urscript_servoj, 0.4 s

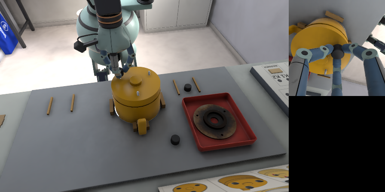R joints -5 19 110 -1 43 -167, 442 37 158, 1 0 -100, -99 14 -1, 20, tips 0 -16 146, 16 10 147, -16 10 147. Torso joints 273. Base. Camera 881 52 518, -66 9 -74, 16 99 -2
servoj([-0.0804, 0.3279, 1.9196, -0.0142, 0.7437, -2.9138])
rq_move(220)
set_thumb([0.000, -0.016, 0.146])
set_index([0.016, 0.010, 0.147])
set_middle([-0.016, 0.010, 0.147])
set_torso([0.273])
set_base([0.000, 0.000, 0.0000])

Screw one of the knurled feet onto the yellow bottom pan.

servoj([-0.0806, 0.3062, 1.9111, -0.0135, 0.7738, -2.9144])
rq_move(247)
set_thumb([0.000, -0.009, 0.143])
set_index([0.004, 0.003, 0.141])
set_middle([-0.007, 0.006, 0.143])
